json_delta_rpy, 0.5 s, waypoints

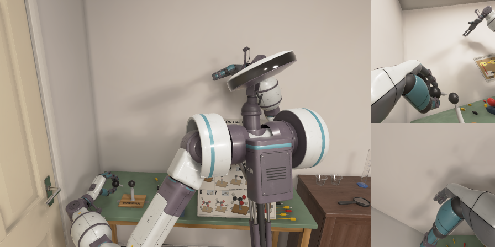R 619 -55 711, 24 89 -38, 94 -31 -13, 119, tips 21 -14 152, 30 130 154, 6 130 155. L 513 535 162, 65 -63 -43, -49 8 -87, 28, tips 21 -31 153, 35 -81 155, 9 -78 154. Base. Camera -762 471 926, 92 -24 -32, -25 -97 1

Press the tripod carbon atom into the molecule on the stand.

{"right": {"position": {"x": 0.3, "y": -0.1, "z": -0.2}, "thumb": {"thumb_x": -0.1, "thumb_y": 0.1, "thumb_z": 0.0}}, "left": {"position": {"x": 57.7, "y": 8.4, "z": -35.3}, "rotation": {"roll": -17.3, "pitch": 6.3, "yaw": -0.9}, "grip": 0.11, "thumb": {"thumb_x": 3.3, "thumb_y": -35.6, "thumb_z": -12.0}, "index": {"index_x": -2.9, "index_y": 16.5, "index_z": -5.0}, "middle": {"middle_x": -0.9, "middle_y": 16.0, "middle_z": -7.0}}, "base": {"forward": 0.1, "left": 0.0, "turn_left": 0.0}}
